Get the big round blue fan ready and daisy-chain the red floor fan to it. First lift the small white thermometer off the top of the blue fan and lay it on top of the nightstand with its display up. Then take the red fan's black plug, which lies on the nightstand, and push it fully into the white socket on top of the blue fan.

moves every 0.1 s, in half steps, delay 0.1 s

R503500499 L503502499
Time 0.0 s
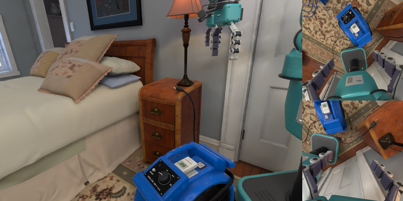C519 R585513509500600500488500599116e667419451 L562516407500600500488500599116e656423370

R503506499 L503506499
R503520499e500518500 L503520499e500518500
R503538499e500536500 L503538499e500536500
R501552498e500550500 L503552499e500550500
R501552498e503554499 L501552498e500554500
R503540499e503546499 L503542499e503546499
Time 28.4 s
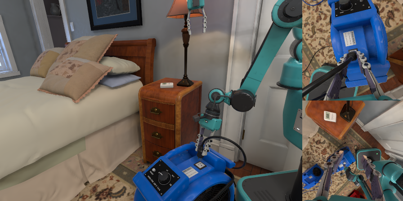C519 R563491510511599507598491483060e652431457 L553621421474595484446500584027e612483404

L501502498
hold
hold
hold
L500502500
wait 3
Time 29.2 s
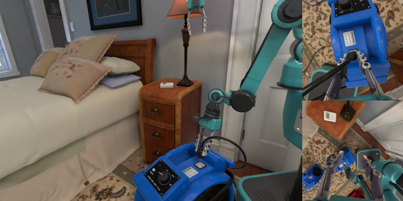C519 R563491510511599507598491483060e652431457 L552621421474595484446500584027e612484404

L501510498499502496500
L503522499499502491500
L501534498497502491500
L502540501497502491500
L500538500
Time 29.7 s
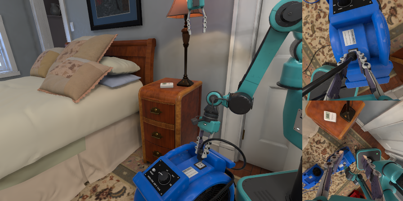C519 R563491510511599507598491483060e652431457 L552625421477596483447502585027e611486404

L503534499
L503532499499500497500
L503530499
L501528498
L501524498
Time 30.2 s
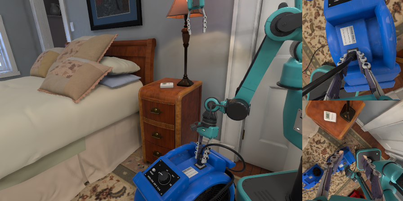C519 R563491510511599507598491483060e652431457 L552632421479596482447504585027e609493405

L501520498
L501520498
L501520498
hold
hold
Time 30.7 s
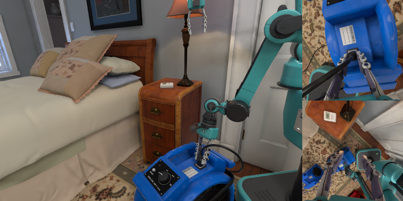C519 R563491509511599507598491483060e652431457 L552633421479596482447504585027e608495406

hold
hold
L501514498
L501508498
L501502498
